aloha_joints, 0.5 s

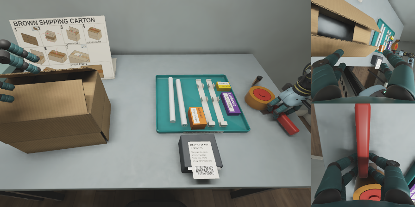R joints 67 69 -75 67 -95 81 77, 488 -526 30, 0 -1 -100, -18 98 -1, 17, tips 18 -16 131, 19 17 131, -19 17 131, -19 -16 131. L joints 152 98 -114 122 -61 92 -31, 372 302 329, 33 -47 -82, 28 -78 56, 87, tips 19 52 131, 19 -52 131, -19 -52 131, -19 52 131. Torso joints 614. Base. Head 0 52. Camera 128 -1 547, 62 0 -79, 0 -100 0
[2.655, 1.704, -1.990, 2.136, -1.059, 1.611, -0.547, 0.78, 0.019, 0.052, 0.131, 0.019, -0.052, 0.131, -0.019, -0.052, 0.131, -0.019, 0.052, 0.131, 1.169, 1.201, -1.301, 1.165, -1.666, 1.414, 1.340, 0.15, 0.018, -0.016, 0.131, 0.019, 0.017, 0.131, -0.019, 0.017, 0.131, -0.019, -0.016, 0.131, 0.614, 0.000, 0.000, 0.000, -0.002, 0.902]

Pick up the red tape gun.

[2.656, 1.708, -1.988, 2.138, -1.059, 1.614, -0.547, 0.79, 0.019, 0.052, 0.131, 0.019, -0.053, 0.131, -0.019, -0.052, 0.131, -0.019, 0.052, 0.131, 1.238, 1.232, -1.271, 1.214, -1.674, 1.515, 1.357, 0.00, 0.018, 0.014, 0.112, 0.019, -0.028, 0.098, -0.019, -0.027, 0.099, -0.019, 0.027, 0.098, 0.614, 0.000, 0.000, 0.000, -0.002, 0.902]
